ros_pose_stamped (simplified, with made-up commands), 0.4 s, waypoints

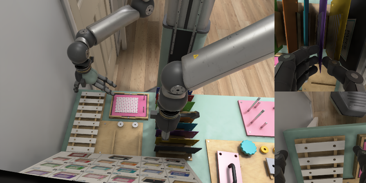R 338 -351 40, 0 1 -100, -20 98 1, 126, tips 0 -74 145, 23 103 129, 0 72 147, -23 103 129. L 477 2 117, -6 -1 -100, 98 19 -7, 6, tips 0 12 145, 23 -10 147, 0 -11 147, -23 -11 147. Base. Camera 793 0 783, -55 -17 -82, -26 96 -2
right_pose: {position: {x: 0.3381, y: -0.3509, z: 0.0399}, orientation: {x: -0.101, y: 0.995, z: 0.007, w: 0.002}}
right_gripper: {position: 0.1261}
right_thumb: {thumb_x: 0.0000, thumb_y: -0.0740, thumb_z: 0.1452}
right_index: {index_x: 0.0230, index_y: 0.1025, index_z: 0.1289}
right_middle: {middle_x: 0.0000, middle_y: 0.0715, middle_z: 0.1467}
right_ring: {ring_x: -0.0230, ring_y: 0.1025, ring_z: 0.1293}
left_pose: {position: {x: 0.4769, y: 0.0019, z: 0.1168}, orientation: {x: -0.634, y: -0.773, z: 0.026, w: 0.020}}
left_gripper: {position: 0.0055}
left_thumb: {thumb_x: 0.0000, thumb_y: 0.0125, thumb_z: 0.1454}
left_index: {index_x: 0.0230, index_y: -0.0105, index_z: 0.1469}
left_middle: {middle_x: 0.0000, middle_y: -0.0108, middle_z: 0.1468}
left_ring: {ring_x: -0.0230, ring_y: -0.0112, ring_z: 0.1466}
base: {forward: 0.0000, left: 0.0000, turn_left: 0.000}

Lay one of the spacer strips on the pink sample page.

right_pose: {position: {x: 0.3382, y: -0.3506, z: 0.0198}, orientation: {x: -0.103, y: 0.995, z: 0.007, w: -0.001}}
right_gripper: {position: 0.1089}
right_thumb: {thumb_x: 0.0000, thumb_y: -0.0635, thumb_z: 0.1468}
right_index: {index_x: 0.0230, index_y: 0.1005, index_z: 0.1309}
right_middle: {middle_x: 0.0000, middle_y: 0.0567, middle_z: 0.1482}
right_ring: {ring_x: -0.0230, ring_y: 0.1005, ring_z: 0.1303}
left_pose: {position: {x: 0.4767, y: 0.0014, z: 0.1168}, orientation: {x: -0.634, y: -0.773, z: 0.026, w: 0.021}}
left_gripper: {position: 0.0001}
left_thumb: {thumb_x: 0.0000, thumb_y: 0.0036, thumb_z: 0.1421}
left_index: {index_x: 0.0230, index_y: -0.0043, index_z: 0.1455}
left_middle: {middle_x: 0.0000, middle_y: -0.0049, middle_z: 0.1455}
left_ring: {ring_x: -0.0230, ring_y: -0.0057, ring_z: 0.1453}
base: {forward: -0.0001, left: -0.0001, turn_left: 0.000}
